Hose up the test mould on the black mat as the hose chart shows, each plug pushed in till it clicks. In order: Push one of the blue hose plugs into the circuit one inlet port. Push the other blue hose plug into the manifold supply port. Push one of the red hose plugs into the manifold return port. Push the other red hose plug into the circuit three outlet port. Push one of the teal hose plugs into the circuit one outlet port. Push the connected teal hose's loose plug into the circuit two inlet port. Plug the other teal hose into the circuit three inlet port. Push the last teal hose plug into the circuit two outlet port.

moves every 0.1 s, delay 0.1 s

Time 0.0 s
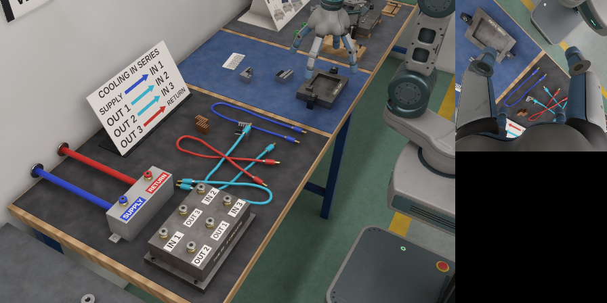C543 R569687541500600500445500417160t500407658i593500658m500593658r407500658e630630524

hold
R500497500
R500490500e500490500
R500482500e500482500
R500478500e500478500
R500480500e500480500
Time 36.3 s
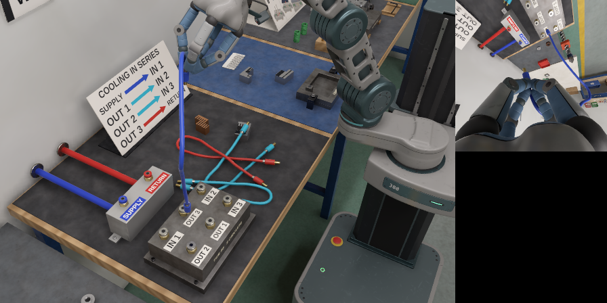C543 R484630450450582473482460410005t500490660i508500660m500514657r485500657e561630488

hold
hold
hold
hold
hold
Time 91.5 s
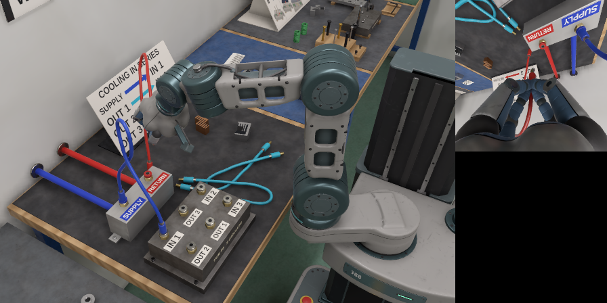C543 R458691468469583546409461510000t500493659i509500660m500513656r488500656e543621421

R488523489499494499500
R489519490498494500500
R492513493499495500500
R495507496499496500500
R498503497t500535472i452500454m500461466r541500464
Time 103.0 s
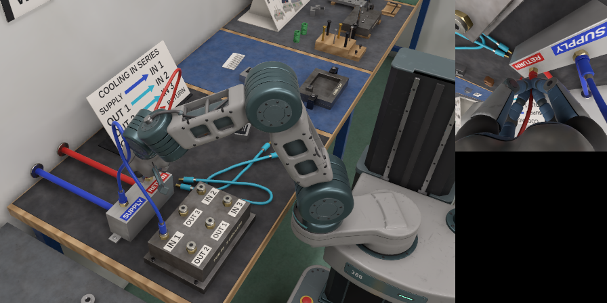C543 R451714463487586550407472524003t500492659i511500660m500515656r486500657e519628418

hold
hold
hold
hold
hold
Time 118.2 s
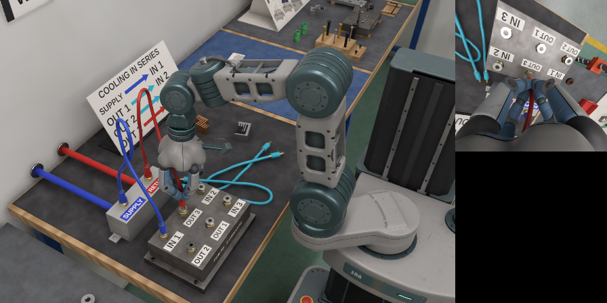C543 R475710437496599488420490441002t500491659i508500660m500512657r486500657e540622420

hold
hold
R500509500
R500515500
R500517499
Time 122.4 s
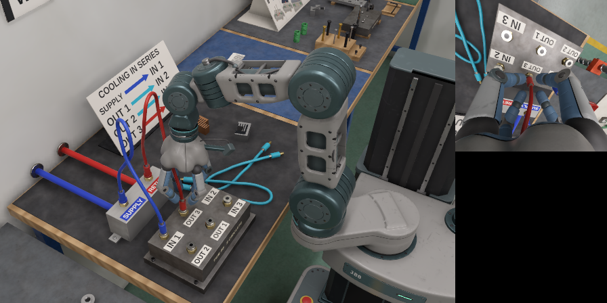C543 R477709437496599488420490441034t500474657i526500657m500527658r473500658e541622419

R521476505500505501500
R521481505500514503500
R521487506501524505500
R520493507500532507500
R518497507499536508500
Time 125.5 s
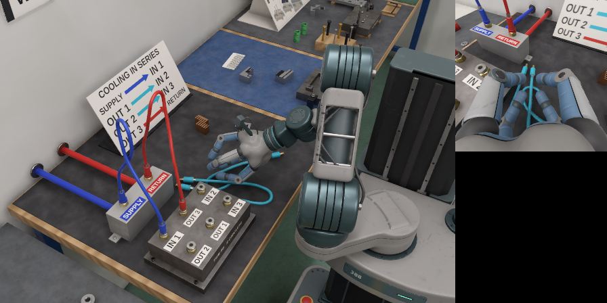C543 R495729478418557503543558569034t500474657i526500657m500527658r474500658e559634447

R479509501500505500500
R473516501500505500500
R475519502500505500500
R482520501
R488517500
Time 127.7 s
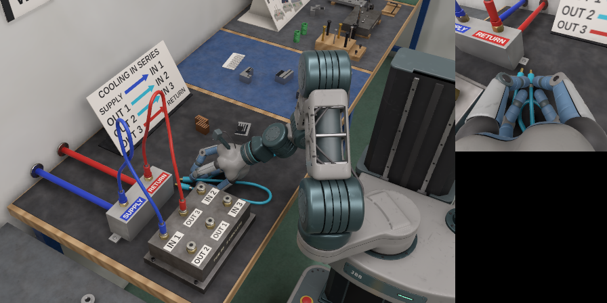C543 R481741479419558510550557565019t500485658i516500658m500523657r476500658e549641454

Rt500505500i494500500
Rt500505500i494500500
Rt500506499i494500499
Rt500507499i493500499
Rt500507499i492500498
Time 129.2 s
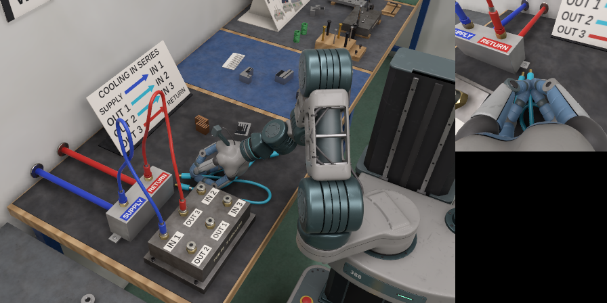C543 R481736479419557510549558565000t500494659i509500660m500512653r486500654e550638451

R500488500t500529480i456500465m500475483r527500481
R500495500i457500466r526500482
Rt500525484i462500472m500480488r521500486
Rt500521488i467500478m500485492r516500491
Rt500517490i472500483m500491495r511500494
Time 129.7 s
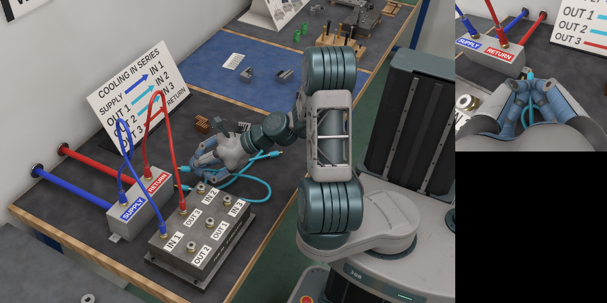C543 R481731479419557510549558565000t500494659i510500661m500513653r486500654e550634447

Rt500513493i478500488m500496498r506500497
Rt500511495i483500491m500500501r501500499
Rt500512494i481500490m500499500r503500499
Rt500513493i479500489m500496498r505500498
Rt500514493i478500488m500494497r507500497
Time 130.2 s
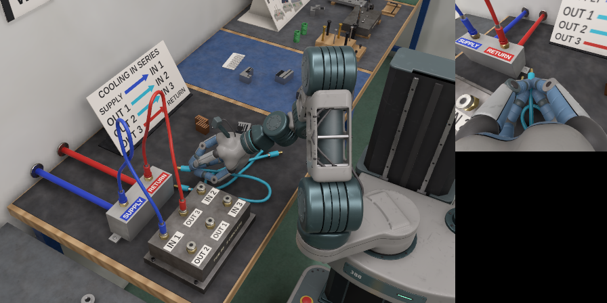C543 R481731479419557510549558565004t500493660i511500661m500515655r483500655e550634447

Rt500515492i476500487m500493496r508500496
Rt500516491i475500486m500492496r509500495
Rt500516491i474500485m500490495r511500495
R502496500500500498500t500517490i473500484m500489494r512500494
R505492501501501496500t500518490i471500483m500488494r513500494
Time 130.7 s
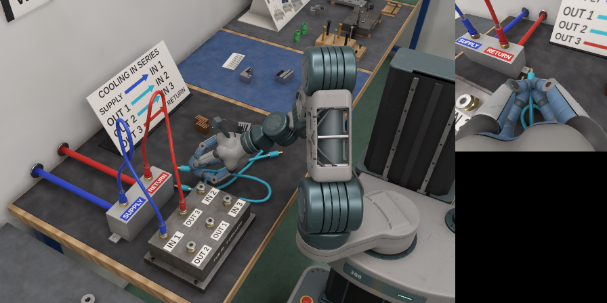C543 R481731479419557510549558565002t500493660i510500661m500515655r484500655e550634447

R509485501502501492500t500519489i470500482m500487493r514500493
R512478500502501488500i469500481m500486493r515500492
R514472499503501485500t500520488i468500480m500485492r516500491
R516468498505501482500t500521487i467500478m500484490r517500490
R517466497507500480500i466500478m500483490r518500490
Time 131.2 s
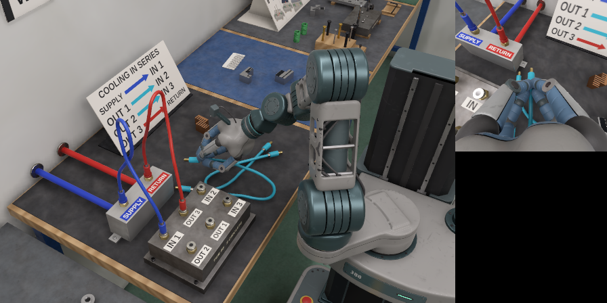C543 R487720479432572514560545566001t500494660i510500661m500514655r484500655e549625430

R515466495508498479500t500522486i465500476m500482489r519500489
R513468492509496479500t500523485i464500475m500481488r520500488
R511469489511495479500
R509472485513492480500
R507475483513489482500t500523485i463500474m500480488r521500487
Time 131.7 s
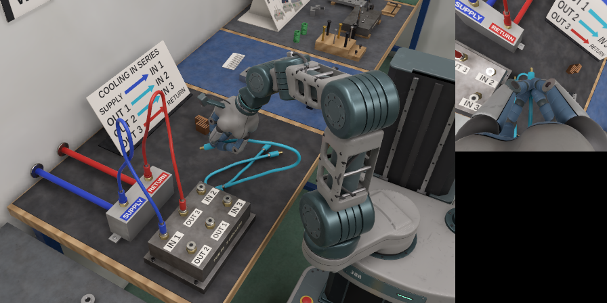C543 R495704475461588525566509575001t500494659i510500661m500514654r485500655e553621403

R505479482513486483500t500524484i462500473m500479487r522500486
R503481482513483483500i461500472m500478486r523500486
R501483482513479483500t500525483i460500470m500477485r524500484
R499484485512476483500t500524485i462500473m500479487r522500487
R497486487510473483500t500523485i463500474m500481488r520500487
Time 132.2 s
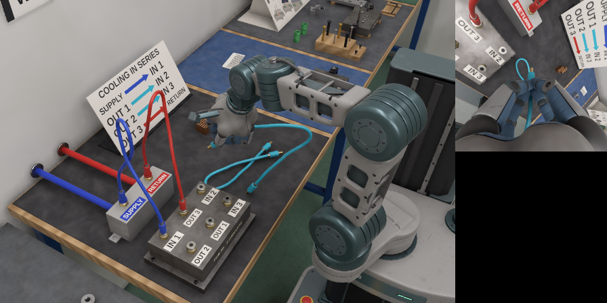C543 R498693466478590537537473589000t500495659i510500661m500514654r485500655e561621392

R496487488509471483500t500520488i467500479m500485491r516500491
R495489489509468482500i466500478m500484491r517500490
R494491490509467482500t500521487i466500477m500483490r518500489
R492495491510466482500i464500476m500482489r519500489
R491498491511465483500t500522486i463500475m500481489r520500488
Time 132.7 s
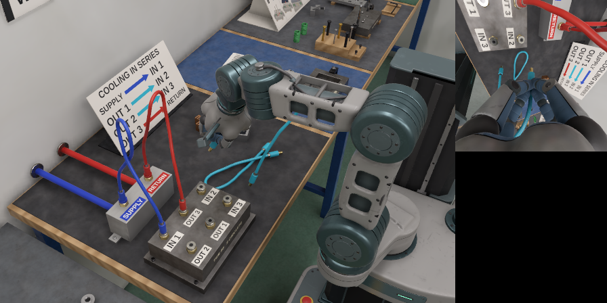C543 R495687461484589542474455586000t500494659i510500661m500514654r485500655e562621391

R491502491511465485500t500523485i462500474m500480488r521500487
R492507490510465487500t500524484i461500472m500479486r522500486
R492512491510465490500i460500471m500478486r523500485
R492517490509465492500t500525483i459500470m500477485r524500484
R493520490507466494500t500526483i458500469m500476484r525500484
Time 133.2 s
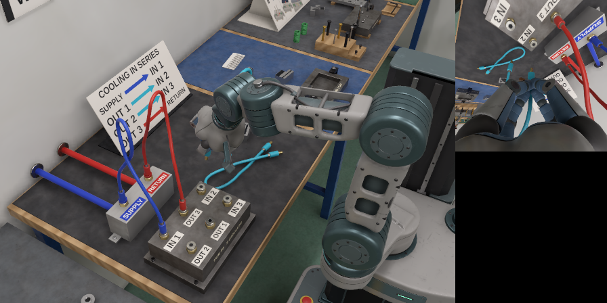C543 R490691456476585546421455541000t500495659i510500661m500514654r485500655e565621389

R494522492505468495500t500526482i458500468m500475483r526500483
R494522493504472496500r525500483
R494520494503476497500t500523485i462500473m500480487r521500487
R496515495502482498500t500519488i467500479m500485491r516500491
R498510497501488498500t500515491i473500484m500491495r510500494
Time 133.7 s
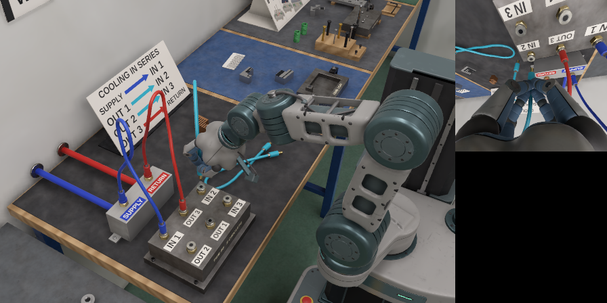C543 R487702452461584537408461492000t500495659i510500661m500514654r485500655e567621388

R499505498500494499500t500513493i477500487m500494497r506500497
Rt500510495i481500490m500498499r503500499
R500500500t500511494i479500489m500496498r504500498
Rt500510495i482500491m500499499r502500499
hold
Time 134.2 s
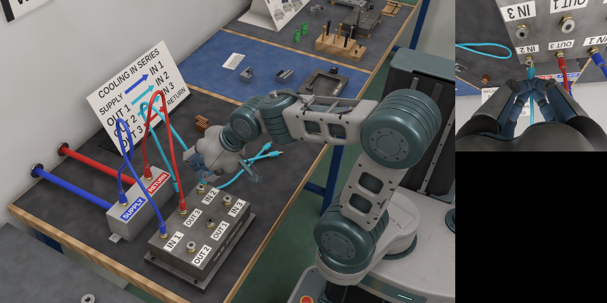C543 R486704451459585534409462484000t500494659i511500662m500513654r485500655e566621388

Rt500511494i480500490m500499500r502500499
Rt500512493i479500488m500498499r504500498
Rt500509493i481500488m500496498r505500497
Rt500510493i480500487m500496498r506500497
Rt500510493i479500487m500496498r507500497
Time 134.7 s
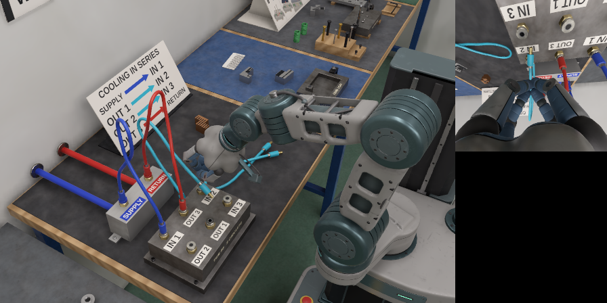C543 R486704451459585534409462484000t500494659i511500661m500511653r486500654e566621388

R500500501500499500500t500511493i479500487m500496498r507500497
R499500502496497497500t500504495i487500490m500501499r502500498
R498499504492494494500t500488499i506500496m500512503r491500502
R497498506487491491500t500478500i521500498m500521505r481500503
R498499508484489488500t500475501i523500499m500521505r481500504
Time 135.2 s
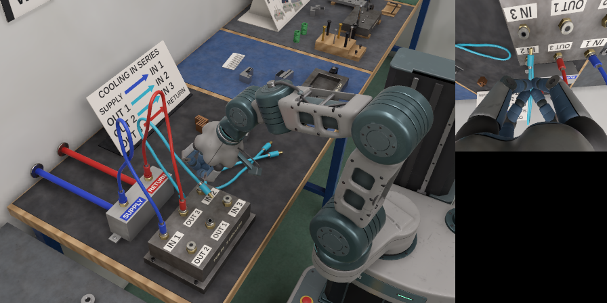C543 R486704452462589525408466481008t500489656i513500658m500515654r483500654e563621391

R497499509483488487500t500481501
R496500508482488487500
R497502508481488487500t500497500i503500500
R497504508481488487500r499500500
R497505508482488487500
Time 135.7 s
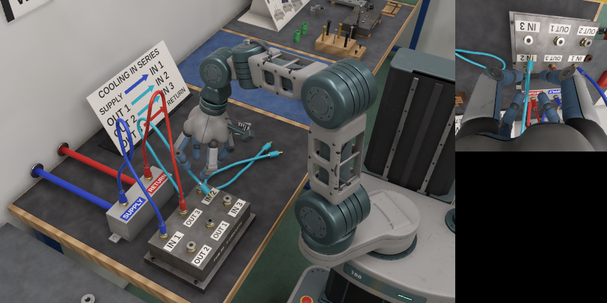C543 R485704455483598489406481470048t500466658i534500658m500533657r467500658e547622411

R497506508482488487500
R498506507484490489500t500501500i499500500
R499506506487492492500
R500504502492495496500
hold
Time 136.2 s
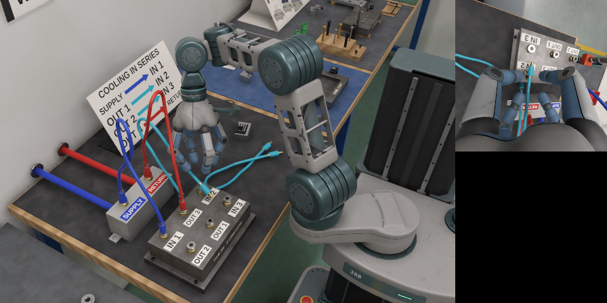C543 R484706458506593463410489457047t500467658i534500658m500533658r467500658e531628443

hold
hold
R500500501
hold
hold
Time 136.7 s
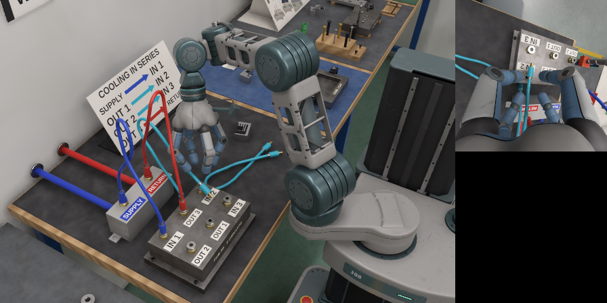C543 R484706458507592461410489457047t500467658i534500658m500533658r467500658e529629447

hold
R500506497500503495500t500502499i496500499m500497499r503500499
R499513495500506491500t500508497i488500496m500489496r512500496
R498517494501508489500t500504499i493500498m500494498r506500498
R498517495501509488500t500508497i487500495m500487495r513500495
R499516495501508489500t500499500i499500500m500500501r501500500
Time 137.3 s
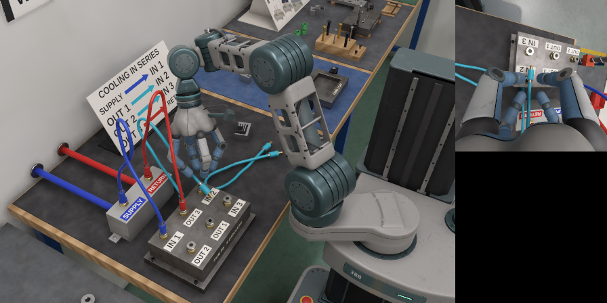C543 R484711456514591461407498464035t500472656i526500656m500526655r474500655e526631448

R500514497501506492500t500497502i506500503m500505503r495500503
R500512495
R501511495i507500502m500506502
R501507497500500500500r497500501
Ri501500500
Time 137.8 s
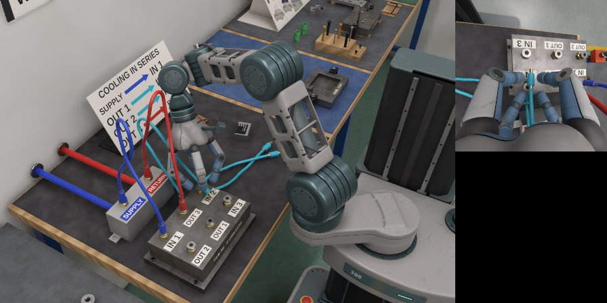C543 R484719453521589460404510472041t500470657i529500658m500529657r471500657e522634446

hold
Rt500512500i488500500m500488500r513500500
Rr513500500
Rt500513500i488500500m500488500r513500500
Rt500506500i492500500m500489500r500500499
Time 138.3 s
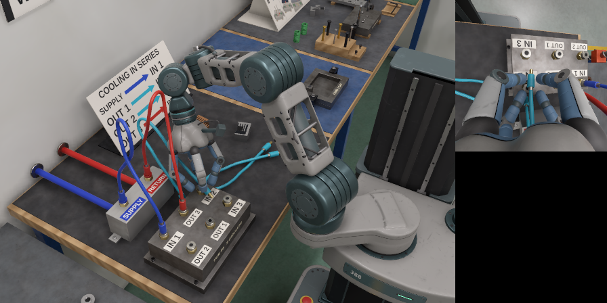C543 R484719453521589460404510472027t500478658i523500658m500523658r474500659e522634446

Rt500506500i495500500m500495500r498500498
Ri497500500m500495500
Rt500506497i492500496m500493496r517500495
R500500500t500506496i491500495r518500495
Rm500493496
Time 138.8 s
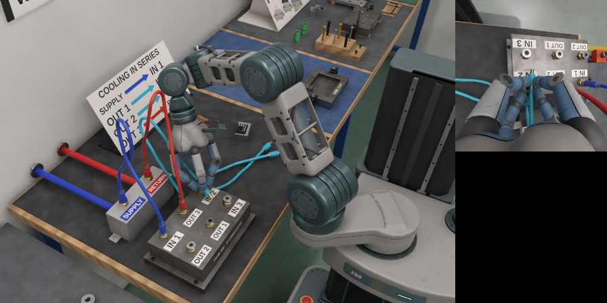C543 R484719453521589460404510472011t500485658i517500658m500515658r474500658e522634446

Rr512500496
R501499497
R501497497
R501492498i493500497
R500487498
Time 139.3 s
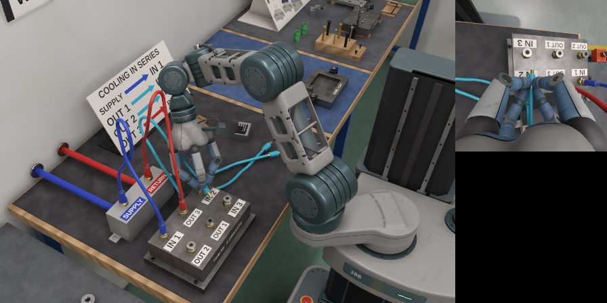C543 R484718454521589460404510473010t500485657i516500657m500514657r480500658e522634446

R500486499
R500487500
R501490500
hold
hold
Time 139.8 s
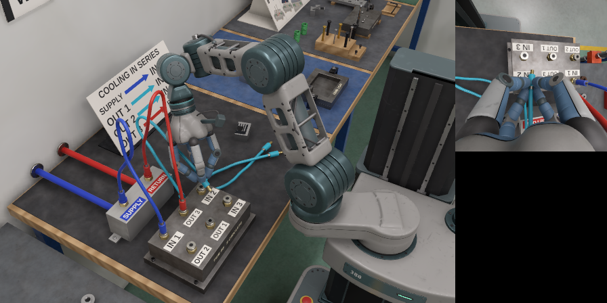C543 R484712453521589460405510472010t500485657i516500657m500514657r485500657e523632451

hold
hold
hold
R501498501501501502500
R502496502503503505500
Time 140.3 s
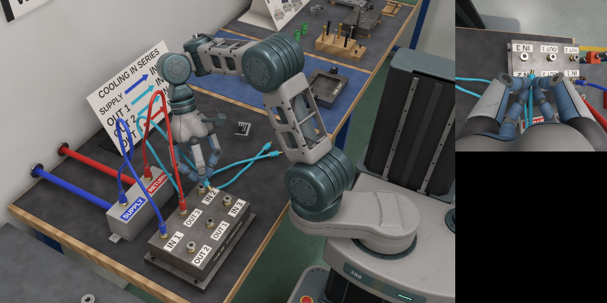C543 R484712453521589460404510472010t500485657i516500657m500514657r485500657e523632452

R505492501507506508500
R508488500510508510500
R510484500513509513500
R511481500515510514500
R511478497517510514500
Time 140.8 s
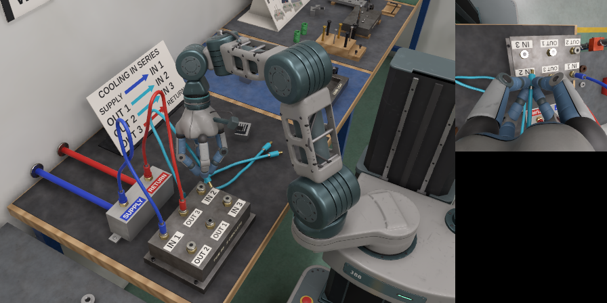C543 R487707454502595470401497484010t500485657i515500657m500514657r485500657e535625431

R510475494519510514500
R510472490519509514500
R509469486518508513500
R507467483517506512500
R506467480515505510500
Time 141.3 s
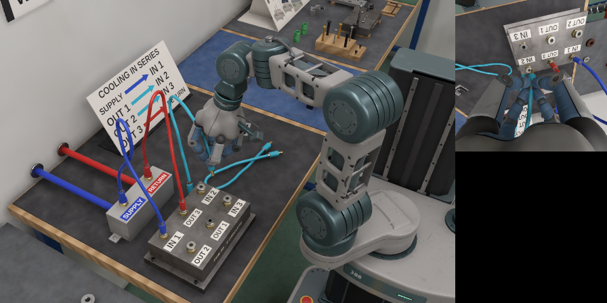C543 R491694451475597503403475496010t500485657i515500657m500514657r485500657e556621399

R506468477514504509500e540505460
R504470476513503509500
R503473474512503508500
R501477475510503506500
R500484476509504504500
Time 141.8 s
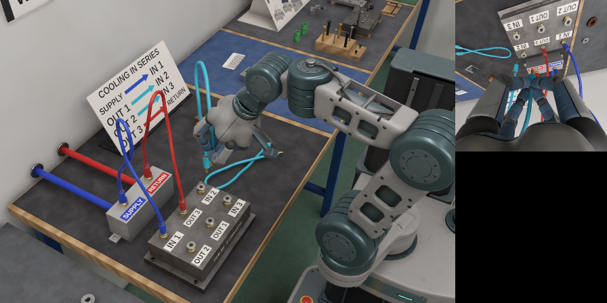C543 R493678440459587528409459495010t500485657i515500657m500514657r485500657e578624379

R500490476508505504500
R499497477507507503500
R498503478505509502500
R496510480504510501500
R496515483504511500500
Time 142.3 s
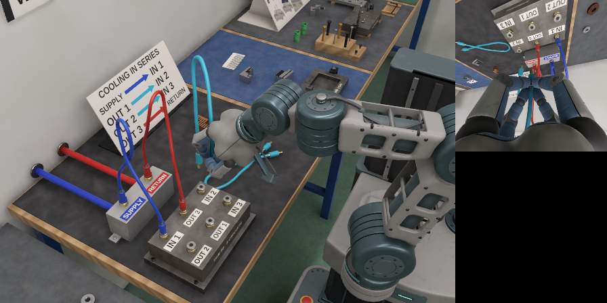C543 R493673428457579543412453498010t500485657i515500657m500514657r485500657e588623382

R496519486503511499500
R496523488501512499500
R496526492500513498500
R496528495499513498500
R496530499498513498500
